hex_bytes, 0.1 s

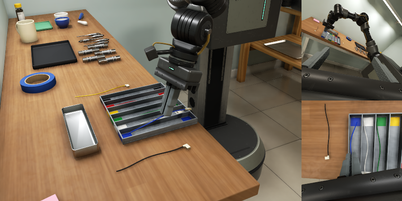R 26 379 592, -29 93 -21, -59 0 81, 2. L 581 167 906, -99 7 -11, -12 -36 92, 110. Camera 436, -2 51 86, 100 4 0

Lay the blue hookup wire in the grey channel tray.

7E1808856800800800F21800800800800800800000
